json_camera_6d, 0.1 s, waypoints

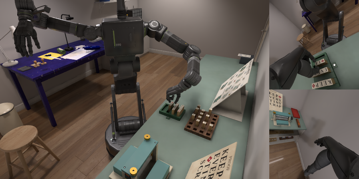R -492 -193 816, 4 85 52, 13 51 -85, 96, tips 15 -12 123, 21 106 124, 4 106 125, -13 107 122, -28 104 102. L 245 77 1076, 6 86 51, 90 18 -39, 10, tips 15 -29 125, 15 -65 125, 6 -43 72, -10 -41 64, -22 -40 58. Base. Camera 722, -3 -85 -52
{"right": {"position": [-0.492, -0.193, 0.816], "rotation": [0.990, -0.100, 0.096, 0.134, 0.510, -0.850], "gripper": 0.096, "thumb": [0.015, -0.012, 0.123], "index": [0.021, 0.106, 0.124], "middle": [0.004, 0.106, 0.125], "ring": [-0.013, 0.107, 0.122], "little": [-0.028, 0.104, 0.102]}, "left": {"position": [0.245, 0.077, 1.076], "rotation": [0.429, -0.486, 0.762, 0.902, 0.176, -0.395], "gripper": 0.010, "thumb": [0.015, -0.029, 0.125], "index": [0.015, -0.065, 0.125], "middle": [0.006, -0.043, 0.072], "ring": [-0.010, -0.041, 0.064], "little": [-0.022, -0.040, 0.058]}, "base": [0.000, 0.000, 0.000]}

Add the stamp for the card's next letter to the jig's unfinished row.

{"right": {"position": [-0.491, -0.194, 0.816], "rotation": [0.991, -0.098, 0.095, 0.133, 0.513, -0.848], "gripper": 0.096, "thumb": [0.015, -0.012, 0.123], "index": [0.021, 0.106, 0.124], "middle": [0.004, 0.106, 0.125], "ring": [-0.013, 0.107, 0.122], "little": [-0.028, 0.104, 0.102]}, "left": {"position": [0.358, 0.074, 1.064], "rotation": [-0.456, -0.374, 0.808, 0.886, -0.276, 0.372], "gripper": 0.011, "thumb": [0.015, -0.029, 0.125], "index": [0.016, -0.064, 0.126], "middle": [0.006, -0.043, 0.073], "ring": [-0.010, -0.041, 0.066], "little": [-0.021, -0.039, 0.060]}, "base": [0.000, 0.000, -0.001]}
